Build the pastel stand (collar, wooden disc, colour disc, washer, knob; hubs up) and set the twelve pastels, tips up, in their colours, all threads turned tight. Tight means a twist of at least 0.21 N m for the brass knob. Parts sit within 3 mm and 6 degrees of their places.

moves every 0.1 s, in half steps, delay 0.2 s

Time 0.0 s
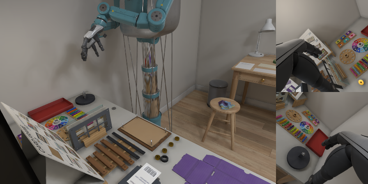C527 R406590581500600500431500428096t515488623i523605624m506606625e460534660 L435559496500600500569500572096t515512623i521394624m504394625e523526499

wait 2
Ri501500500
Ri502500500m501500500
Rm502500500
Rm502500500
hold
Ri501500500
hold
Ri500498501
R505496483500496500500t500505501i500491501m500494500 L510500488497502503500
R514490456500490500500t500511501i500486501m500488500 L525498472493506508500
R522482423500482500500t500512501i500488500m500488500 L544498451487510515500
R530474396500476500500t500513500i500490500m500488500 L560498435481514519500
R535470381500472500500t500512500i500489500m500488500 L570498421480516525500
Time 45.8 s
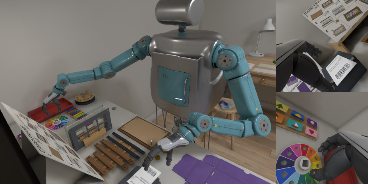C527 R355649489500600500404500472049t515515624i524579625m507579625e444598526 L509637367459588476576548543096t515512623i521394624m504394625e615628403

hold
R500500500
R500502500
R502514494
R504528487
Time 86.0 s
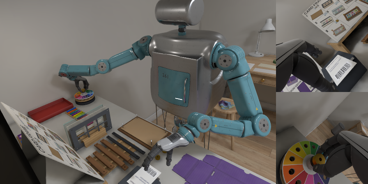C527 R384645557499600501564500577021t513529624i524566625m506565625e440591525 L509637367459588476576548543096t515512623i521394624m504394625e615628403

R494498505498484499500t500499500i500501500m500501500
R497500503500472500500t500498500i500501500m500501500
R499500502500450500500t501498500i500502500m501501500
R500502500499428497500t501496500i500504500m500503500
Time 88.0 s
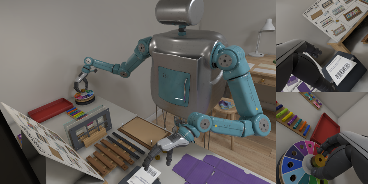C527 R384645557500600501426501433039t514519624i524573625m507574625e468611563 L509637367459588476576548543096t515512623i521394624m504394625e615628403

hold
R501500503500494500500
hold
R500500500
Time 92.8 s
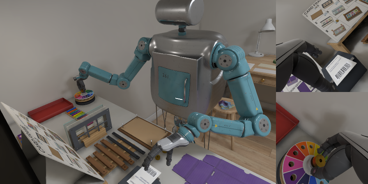C527 R384645557500600501429500570039t515520624i524573625m506574625e468624536 L509637367459588476576548543096t515512623i521394624m504394625e615628403

R499498502498382499500
R497498501498382499500
R497498501498382499500
R497500501496382499500e450434541
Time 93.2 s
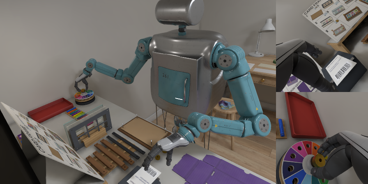C527 R384645557501600502400501492038t515520624i524573625m506574625e475622554 L509637367459588476576548543096t515512623i521394624m504394625e615628403

R499500502496386499500
R498498499497398501500
R498498499497410501500
R499498502500430500500
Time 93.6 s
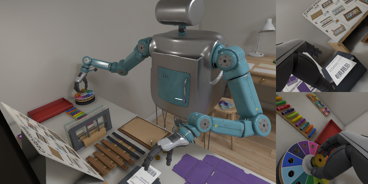C527 R384645557501600501439501421038t515520624i524573625m506574625e466609563 L509637367459588476576548543096t515512623i521394624m504394625e615628403

R501496504500462500500
hold
hold
hold
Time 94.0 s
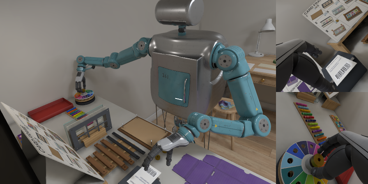C527 R384645557500600500475500403038t515520624i524573625m506574625e453594561 L509637367459588476576548543096t515512623i521394624m504394625e615628403

R502504501500504500500t500501500i500499500m500498500
R506504502500506500500t500504500i500496500m500495500
R506502502500508500500m500495500
R502500501500506500500t500504500i500496500m500495500
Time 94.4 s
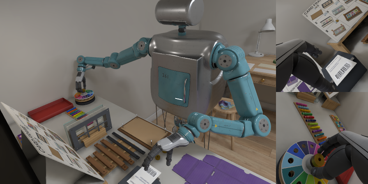C527 R384645557500600500473500404037t515520624i524573625m506573625e453594561 L509637367459588476576548543096t515512623i521394624m504394625e615628403

R500502500500506500500t500504500i500496500m500495500
R500500500500510500500i500496500m500500499
R500502500500528500500t500504500i500499500m500501499
R500502500500548500500t500504500i500502500
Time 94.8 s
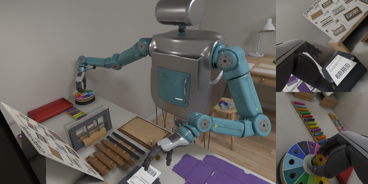C527 R385645557500600500469500405027t515525624i524568625m506568626e456597563 L509637367459588476576548543096t515512623i521394624m504394625e615628403

R500502500500576500500t501504499i499498499m500497499
R500500500500600500500t502514496i499491498m500491498e573578493
R502500501500612500500t503524492i498486497m499487496
R500500500500616500500t504528489i498485496m499487495
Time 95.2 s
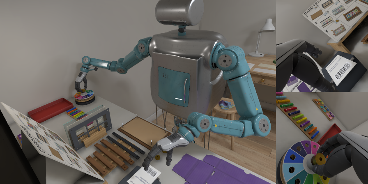C527 R385645557500600500433501426025t514528624i524568625m507568625e465606565 L509637367459588476576548543096t515512623i521394624m504394625e615628403

R501500498500616500500e532556451
R499498497499616502500t504528489i498483495m500487495
R498498499499614502500
R498498499500614500500
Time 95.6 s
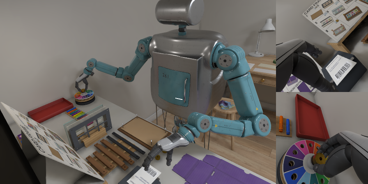C527 R385645557501600500400501500021t514530624i524567625m506566624e476620558 L509637367459588476576548543096t515512623i521394624m504394625e615628404

R498500499501614498500
R497500501503616499500
R497500501503616499500
R497498501502616501500
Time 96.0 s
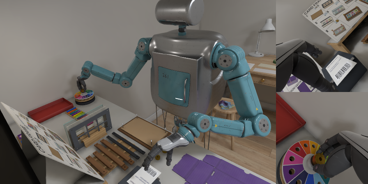C527 R385645557500600499431501573021t513529624i524566625m507565624e471624543 L509637367459588476576548543096t515512623i521394624m504394625e615628403

R499498502500614500500
R499498504501610498500t507530488i497486495
R499498504501594498500
R499498504503574499500
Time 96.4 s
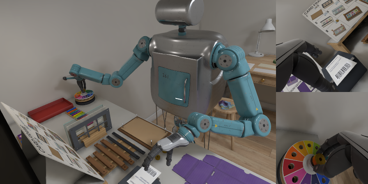C527 R385646557499600499507501600021t512528624i524565625m507565624e457616528 L509637367459588476576548543096t515512623i521394624m504394625e615628403

R499498504500562500500
R501498504500554500500
R501498504500532500500
hold
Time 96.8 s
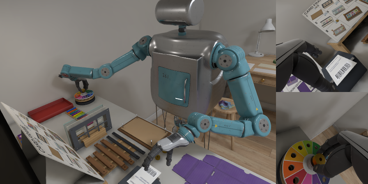C527 R384646557499600500556500583021t513529624i523565625m507565624e444598524 L509637367459588476576548543096t515512623i521394624m504394625e615628403

hold
R499498504501496498500t506527490i499486496m499489496
R494498505499492497500t503513497i499494499m500495499
R494498505498482499500t500499500i499500500m501500500
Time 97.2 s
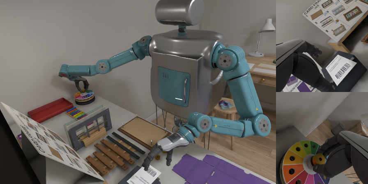C527 R384646557499600500564500577021t513529624i523566625m507565624e440591525 L509637367459588476576548543096t515512623i521394624m504394625e615628403

R496498505499468502500i499501500m500501500
R497500503500446500500t501498500i500501500m500501499
R497500501501428498500t501499500i500502500m500501499
R500500500499414497500t501497499i500504499m500503499
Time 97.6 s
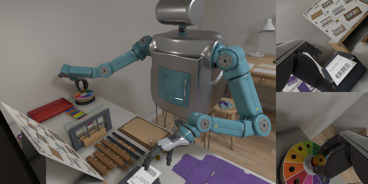C527 R384645557499600501550500587026t512526624i523567626m507567625e443597524 L509637367459588476576548543096t515512623i521394624m504394625e615628403

R500502500498400499500t501493500i500506500m500507500
R500502500500388500500t502494500m500506500e579576556
R502500501500384500500t501497500i501503500m500503500
R500498500500384500500t501500500
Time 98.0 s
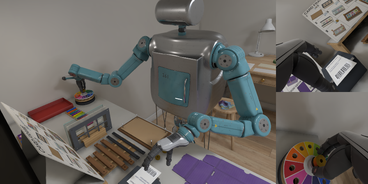C527 R384645557500600500487500599036t514521624i523572625m507573625e455615527 L509637367459588476576548543096t515512623i521394624m504394625e615628403

R500500500500384500500m500500501
R500500500500384500500
R500500500498384499500
R497498501498384499500
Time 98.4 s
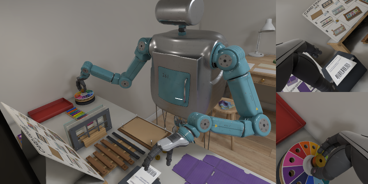C527 R384646557500600501418500557039t515520624i524574625m507574625e470624541 L509637367459588476576548543096t515512623i521394624m504394625e615628403

R497498501498386499500
R498498499498386499500
R500498500496384499500
R499498502496386499500
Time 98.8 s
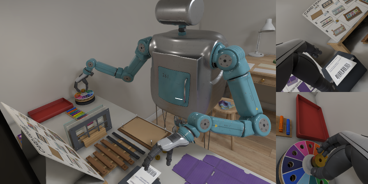C527 R384645557500600502403501477039t515520624i524574625m507574626e475620557 L509637367459588476576548543096t515512623i521394624m504394625e615628403

R497498501498394499500
R498498499498402499500
R499498502498434499500
R501496504499472502500
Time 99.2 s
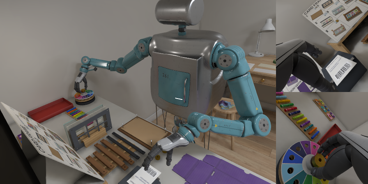C527 R384646557500600501448501415039t515520624i524574625m507574626e464605564 L509637367459588476576548543096t515512623i521394624m504394625e615628403

hold
hold
hold
R503502499500504500500t500504500i500496500m500495499
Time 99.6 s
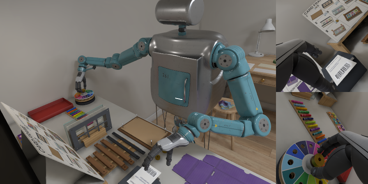C527 R384645557500600500467500406039t515520624i524574625m507574626e456597563 L509637367459588476576548543096t515512623i521394624m504394625e615628403

R506502500500508500500
R506500502500508500500t500504500i500496500m500495500
R502500501500506500500t500503500i500496500m500496500
R500500500500506500500t500503500i500496500m500499500
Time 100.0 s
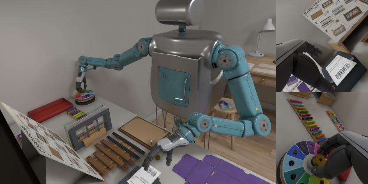C527 R385645557500600500464500407032t515523624i524571625m507570625e458598564 L509637367459588476576548543096t515512623i521394624m504394625e615628403

R500500500500510500500t500503500i500496500m500501500
R500500500500528500500t500503500i500501500
R500502500500548500500t500499500i499500500m500499500
R500502500500576500500t501510498i499494499m500494499e557564497
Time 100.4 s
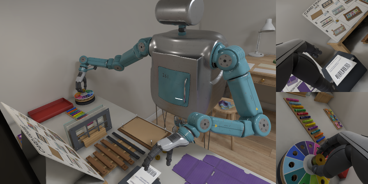C527 R385645557500600500457500410027t515526624i524567625m507570625e459600564 L509637367459588476576548543096t515512623i521394624m504394625e615628403

R500500500500598500500t503521493i498488497m499489496
R500500500500610500500t504530489i498485495m499486494
R500500500500612500500e543560463
R499498502499612502500t503527490i498485495m500486495
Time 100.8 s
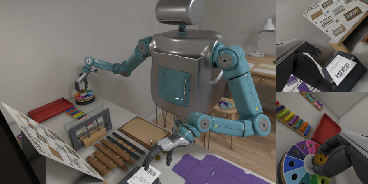C527 R385646557500600501415501448023t515529624i524566625m506567625e470612564 L509637367459588476576548543096t515512623i521394624m504394625e615627404

R497498501499612502500
R499498502500612500500
R499498502500612500500
R499498504502612501500
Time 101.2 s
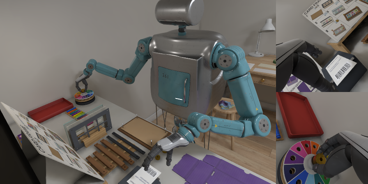C527 R385646557500600500403500525022t515529624i524565625m507567625e476623554 L509637367459588476576548543096t515512623i521394624m504394625e615628403

R501498504502612501500
R501498504502612501500
R501498504503612499500
R501498504503612499500
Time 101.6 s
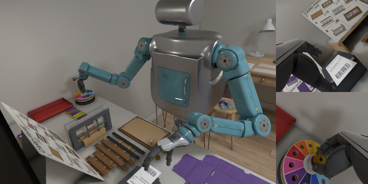C527 R385646557500600499451501587022t515529624i524565625m507566625e467623539 L509637367459588476576548543096t515512623i521394624m504394625e615628403

R501498504502608501500
R503498503502590501500
R503498503502572501500
R503498505500562500500t502529489
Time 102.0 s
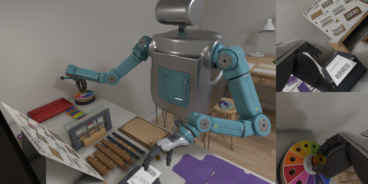C527 R384646557500600500527500596022t515528624i524565625m507566625e452610526 L509637367459588476576548543096t515512623i521394624m504394625e615628403

R503498505500550500500
R503498503500528500500
hold
hold
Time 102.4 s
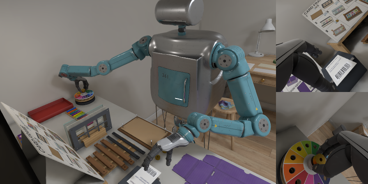C527 R384646557500600500562500578022t515528624i524565625m507566625e441593525 L509637367459588476576548543096t515512623i521394624m504394625e615628403

R499498502500496500500t502525491i498489497m499489496
R497498501500492500500t501511497i499495499m499495498
R497498501500482500500t500499500i500501500m500500499
R497498503500468500500m500501500
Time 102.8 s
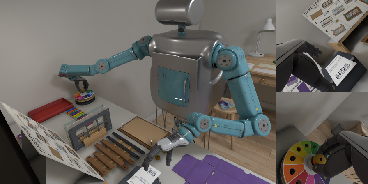C527 R384646557500600500563500578022t515528624i524565625m507566625e440590526 L509637367459588476576548543096t515512623i521394624m504394625e615628403

R497498501500446500500t500498500i500501500m501501500
R500500500500428500500t500499500i500502500m500502500
R501502498500414500500t500496500i500505500m500504500
R500502500500402500500t500493500i500507500m500507500e574586539
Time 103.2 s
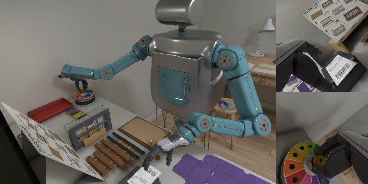C527 R384645557500600500538500593027t515525624i524567625m507568625e445601524 L509637367459588476576548543096t515512623i521394624m504394625e615628403

R500502500500390500500t500495500i500505500
R500500500500384500500m500502500
R500498500500384500500
R499498502500386500500
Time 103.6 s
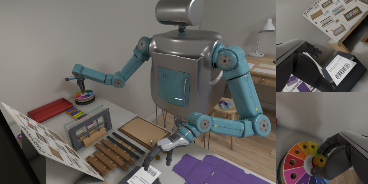C527 R384646557500600500466500594039t515519624i524573625m507575625e460619531 L509637367459588476576548543096t515512623i521394624m504394625e615628403

R499498502498386499500e547504584
R499498502498384499500
R497498501497384501500t500501500
R497498501497384501500
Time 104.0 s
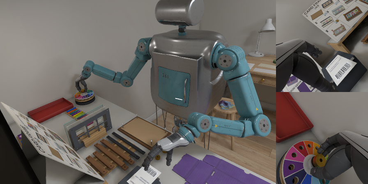C527 R384646557501600501408501538039t515519624i524573625m507574625e473624546 L509637367459588476576548543096t515512623i521394624m504394625e615628403

R497498501498386499500
R497498501498386499500e456438541
R497498501498388499500
R498498499498394499500
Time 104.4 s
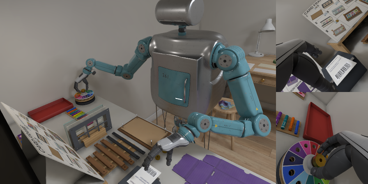C527 R384646557501600502410501457038t515520624i524573625m507574625e474617561 L509637367459588476576548543096t515512623i521394624m504394625e615628403

R498498499498404499500
R499496502497434501500
hold
R501500503500494500500
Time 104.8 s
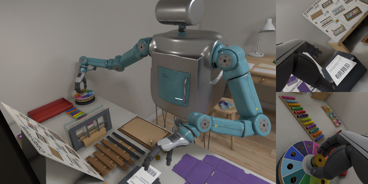C527 R384646557500600500461500408038t515520624i524573625m507574625e460601564 L509637367459588476576548543096t515512623i521394624m504394625e615628403

hold
hold
R502502501500504500500t500503500i500497500m500496500
R506500502500506500500t500505500i500496500m500495500
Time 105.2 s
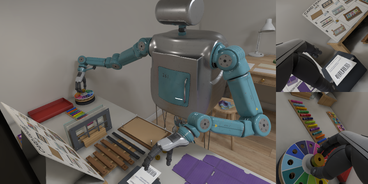C527 R384645557500600500466500406038t515520624i524573625m507574625e456597563 L509637367459588476576548543096t515512623i521394624m504394625e615628403

R506500502500506500500i500496500m500495500
R502500501500506500500t500504500i500496500m500495500
R500500500500508500500t500504500i500496500m500495500
R500500500500512500500i500496500m500495500
